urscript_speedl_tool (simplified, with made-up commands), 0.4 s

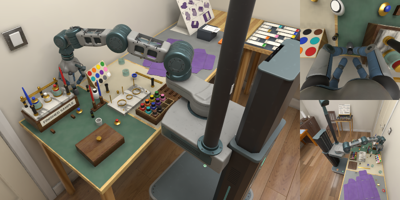R -444 748 998, -10 99 5, -96 -9 -25, 31, tips 0 -25 157, 25 0 158, 0 25 157, -25 0 158. Base. Camera 1595, -2 67 74, 100 3 0

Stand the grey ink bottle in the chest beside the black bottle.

speedl(in_tool([0.001, -0.002, 0.010, -0.01, 0.00, 0.00]), a=5)
rq_move(206)
set_thumb([0.000, 0.000, 0.000])
set_index([0.000, 0.000, 0.000])
set_middle([0.000, 0.000, 0.000])
set_ring([0.000, 0.000, 0.000])
set_base([0.000, 0.000, 0.000])
